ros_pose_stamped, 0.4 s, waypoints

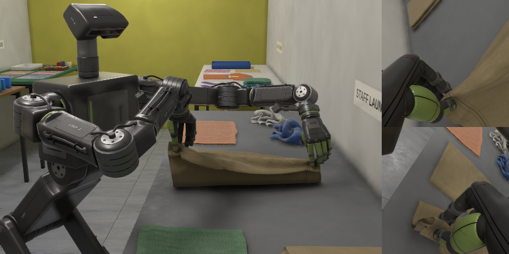R 257 126 150, -1 0 -100, -45 89 0, 0, tips 16 32 124, 21 48 125, 8 48 126, -13 47 122, -28 49 110. L 587 402 88, 12 8 -99, -55 84 0, 1, tips 15 -37 125, 21 -55 127, 1 -50 127, -12 -47 122, -27 -49 110. Base. Camera 1066 -933 539, -56 79 -24, 81 58 -1
right_pose: {position: {x: 0.2573, y: 0.1258, z: 0.1502}, orientation: {x: 0.234, y: -0.972, z: -0.001, w: 0.002}}
right_gripper: {position: 0.0005}
right_thumb: {thumb_x: 0.0157, thumb_y: 0.0322, thumb_z: 0.1240}
right_index: {index_x: 0.0214, index_y: 0.0476, index_z: 0.1248}
right_middle: {middle_x: 0.0079, middle_y: 0.0478, middle_z: 0.1259}
right_ring: {ring_x: -0.0126, ring_y: 0.0470, ring_z: 0.1217}
right_little: {little_x: -0.0281, little_y: 0.0493, little_z: 0.1096}
left_pose: {position: {x: 0.5866, y: 0.4017, z: 0.0877}, orientation: {x: -0.286, y: 0.956, z: 0.020, w: 0.069}}
left_gripper: {position: 0.0006}
left_thumb: {thumb_x: 0.0151, thumb_y: -0.0368, thumb_z: 0.1248}
left_index: {index_x: 0.0206, index_y: -0.0545, index_z: 0.1266}
left_middle: {middle_x: 0.0014, middle_y: -0.0502, middle_z: 0.1269}
left_ring: {ring_x: -0.0124, ring_y: -0.0472, ring_z: 0.1219}
left_little: {little_x: -0.0272, little_y: -0.0493, little_z: 0.1095}
base: {forward: 0.0000, left: 0.0000, turn_left: 0.000}

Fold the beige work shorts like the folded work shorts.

right_pose: {position: {x: 0.2543, y: 0.1287, z: 0.1508}, orientation: {x: 0.234, y: -0.972, z: 0.002, w: 0.003}}
right_gripper: {position: 0.0000}
right_thumb: {thumb_x: 0.0184, thumb_y: 0.0634, thumb_z: 0.1106}
right_index: {index_x: 0.0185, index_y: 0.0300, index_z: 0.1159}
right_middle: {middle_x: 0.0045, middle_y: 0.0375, middle_z: 0.1200}
right_ring: {ring_x: -0.0124, ring_y: 0.0475, ring_z: 0.1216}
right_little: {little_x: -0.0280, little_y: 0.0493, little_z: 0.1096}
left_pose: {position: {x: 0.5843, y: 0.4049, z: 0.0886}, orientation: {x: -0.285, y: 0.956, z: 0.018, w: 0.072}}
left_gripper: {position: 0.0000}
left_thumb: {thumb_x: 0.0195, thumb_y: -0.0713, thumb_z: 0.1086}
left_index: {index_x: 0.0193, index_y: -0.0331, index_z: 0.1171}
left_middle: {middle_x: 0.0049, middle_y: -0.0382, middle_z: 0.1206}
left_ring: {ring_x: -0.0124, ring_y: -0.0471, ring_z: 0.1219}
left_little: {little_x: -0.0271, little_y: -0.0492, little_z: 0.1095}
base: {forward: -0.0415, left: 0.0652, turn_left: 0.000}
